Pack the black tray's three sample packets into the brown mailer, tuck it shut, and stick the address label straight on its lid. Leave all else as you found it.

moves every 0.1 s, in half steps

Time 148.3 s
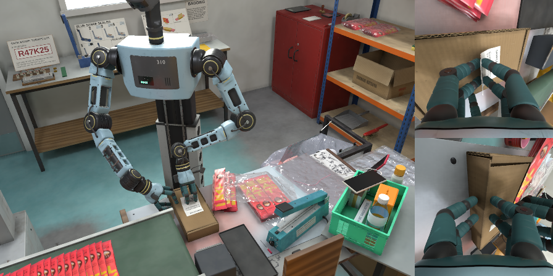C534 R450768524567573511566434536020t518482631i519518631m481517631r481482631e373692573 L471762521517588456528453417000t519502630i519490630m481493631r481504630e530694572

L500504500522500509500
hold
hold
hold
hold
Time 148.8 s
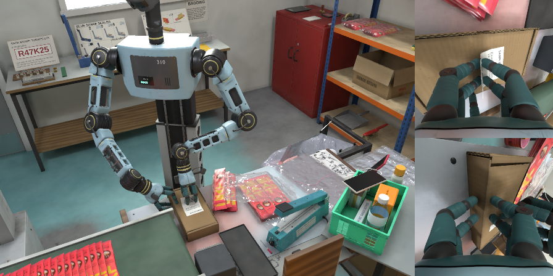C534 R450768524567573511566434536020t518482631i519518631m481517631r481482631e373692573 L471763521515592462530460413000t519502630i519490630m481493631r481504630e531694571

L502498498510498504500t500496498i500508497m500509496r500491496
L502496494520496509500t500499499i500503499m500503499r500497499
L504496490527496511500t500501500i500499500m500499500r500501500
L505498486529496511500t500503500i500497500m500497500r500503500
L507500484529496511500t500505500i500495500m500496500r500506500
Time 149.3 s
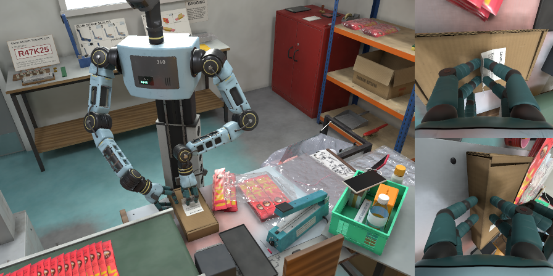C534 R450768524567573511566434536020t518482631i519518631m481517631r481482631e373692573 L471762520509597477534475409000t519504630i519488630m481489631r481506630e532693568

L507502484529494513500t500520500i500481500m500484499r500518500
L507502484529494513500t500520501i500476501m500481499r500518501
L507502486529494511500i500476499m500482498
L504502492522496509500i500482499m500494499
Ri500494498 Li500488499m500502500r500503500
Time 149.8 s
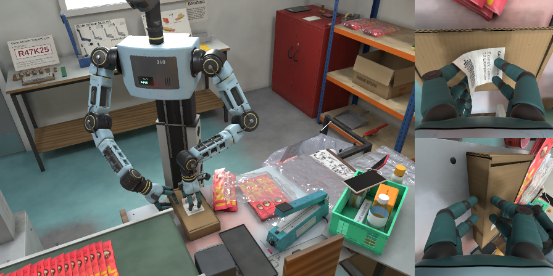C534 R450768524567573511566434536021t518482631i519519632m481517631r481482631e373692573 L472763518502600496538496408046t519525631i519463630m481470630r481524631e531692564

Li500493500m500505501
Ri500493498 Li500497500m500504501
Li500500501
Ri500493498 Li500501501
L500500502508500502500i500503501m500501500
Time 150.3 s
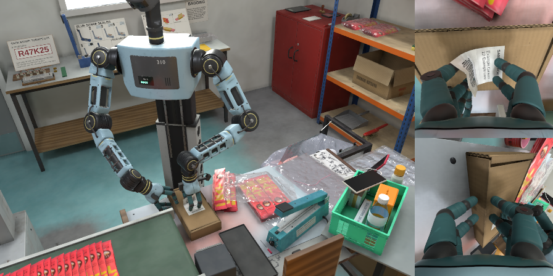C534 R450768524567573511566434536021t518482631i519519631m481517631r481482631e373692573 L472763518501600497538497408048t519525631i519461631m481474631r481525631e531692564

L500504500520500507500i500504501
Ri500492498 L500508498528500509500i500505501
L500508496527500511500i500505501
L500506498521500511500i500506500
L500506500518500509500t500498500i500503500m500503500r500497500
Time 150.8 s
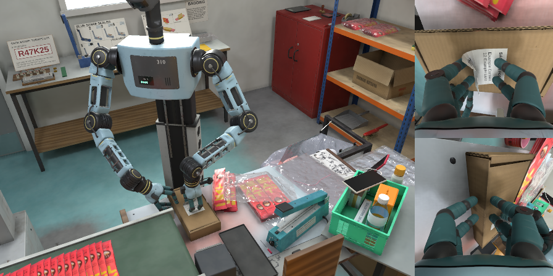C534 R450768524567573511566434536020t518482631i519518631m481517631r481482631e373692573 L472764517494599513538515409043t519525631i519466632m481475631r481524630e530691561

Ri500493498 L498508502514500505500t500492498i500511498m500512497r500489498
L498508504t500489497i500515497m500516495r500484496
Lt500496499i500507499m500507498r500493499
Li500508499r500498500
Lt500497500m500503500r500496500
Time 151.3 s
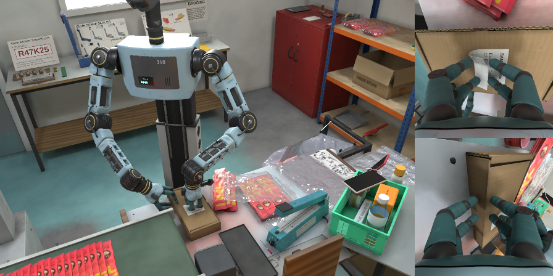C534 R450768524567573511566434536020t518482631i519518631m481517631r481482631e373692573 L472765518493598518538519409027t519516629i519473631m481486628r481514628e529692560

Lt500499501i500505499m500501501r500498501
Li500503499m500500501r500499501
Lt500502501i500500499m500498501r500501501
Lt500501501i500499500m500499501
Ri500492497 Lr500502502
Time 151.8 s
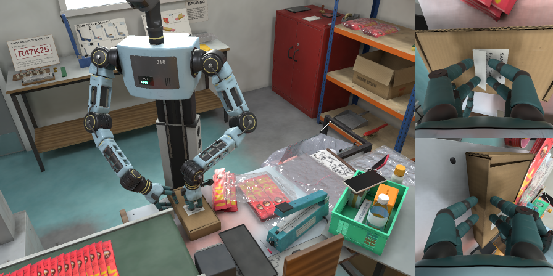C534 R450768524567573511566434536020t518482631i519518631m481517631r481482631e373692573 L472764518493598518538520409023t519515630i519475630m481486629r481512629e529692560

Li500499501m500498501
Lt500502501r500503502
Li500499501m500498501
L498500508496500498500t500509502i500495501m500491502r500510502e500506510
L495498512492500498500t500521502i500487501m500478502r500523503
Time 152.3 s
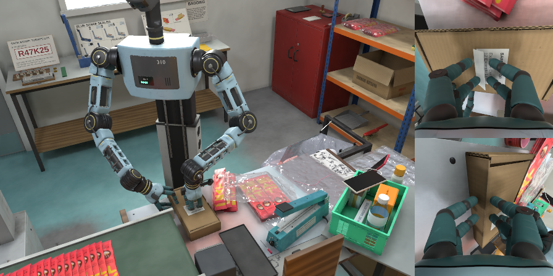C534 R450768524567573511566434536020t518482631i519518631m481517631r481482631e373692573 L472764518493598517538518409030t519518631i519472631m481485630r481515630e529692560

Ri500493498 L493500516490500496500t500529501i500482500m500470502r500531502
L493502518492502496500t500526500i500484500m500468501r500530500
L493506520492502496500t500520498m500471499r500525498
L495506516494500496500t500514498m500479497r500523497
L495506516494500498500t500509499m500492499r500520498
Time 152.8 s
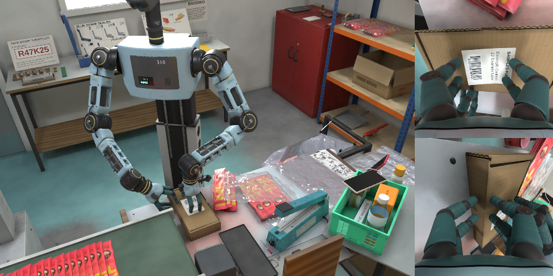C534 R450768524567573511566434536020t518482631i519518631m481517631r481482631e373692573 L471764521496599511538512408080t519551630i519455632m481448630r481546630e530692563

Ri500493499 L495504516t500499500m500502500r500516498
L495502518498500498500t500494501m500507501
L495502516498500498500r500505500
L495500512t500489501i500513499m500515501r500481502
Lt500480500i500530496m500530498r500461500
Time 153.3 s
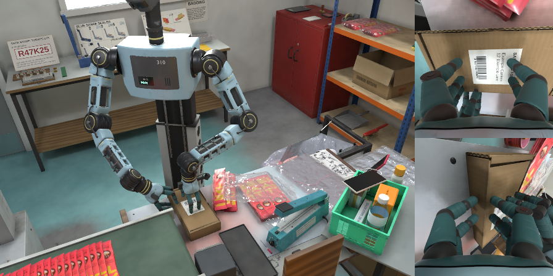C534 R450768524567573511566434536020t518482631i519518631m481517631r481482631e373692573 L470764523497600508538509408067t519543631i519460631m481459631r481551630e530693565

L498500506t500475498i500536493m500537494r500453495
Lt500506500i500489500m500491500r500501500
Lr500518501
hold
Lt500508500r500516500
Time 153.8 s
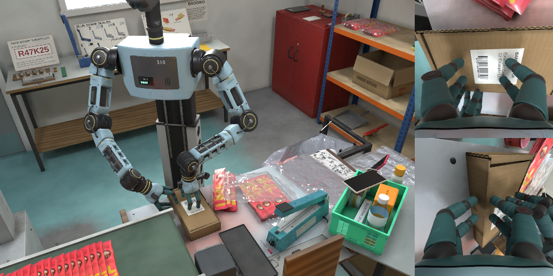C534 R450768524567573511566434536020t518482631i519518631m481517631r481482631e373692573 L470764524497600508538509408071t519544631i519457631m481458631r481539631e530693565

Ri500493498 Lt500502500r500512500
L502498498t500489500i500512500m500511500r500489500
L502488498t500489500i500512500m500511500r500488500
L506484496498500498500t500489500i500512500m500511500r500488500
L510484490496498498500t500488500i500512500m500512500r500488500
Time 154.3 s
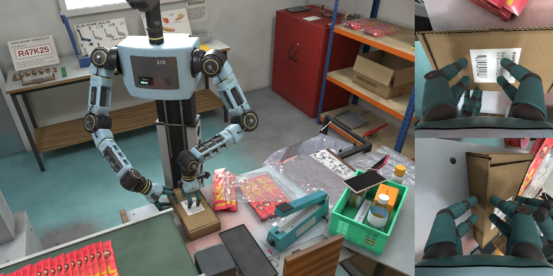C534 R450768524567573511566434536020t518482631i519518631m481517631r481482631e373692573 L470762523497600508538508408052t519534632i519467631m481466631r481532631e531692565

L515492485494496498500t500489500i500510500m500511500r500495500
L517498481492496498500t500494500i500505500m500506500r500495500
L519502479492496498500t500498499i500502499m500503499r500497499
L519502481492496498500t500493498i500510497m500510497r500488497
L519502483492496498500t500499500i500501500m500502500r500499500
